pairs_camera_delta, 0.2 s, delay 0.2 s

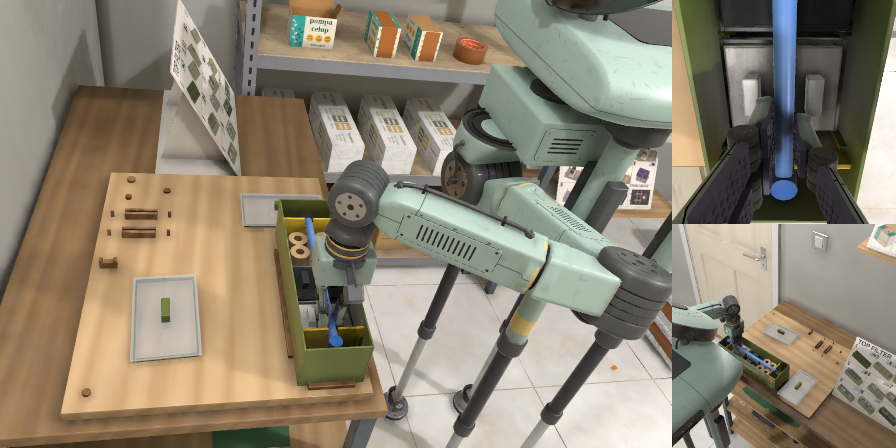R -9 144 890, -16 76 64, 97 1 24, 13. Base. Camera 779, 16 -76 -63

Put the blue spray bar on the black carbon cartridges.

position x=+0 y=+2 z=+1 grip=+15 | base forward=+0 left=+0 turn_left=+0.0
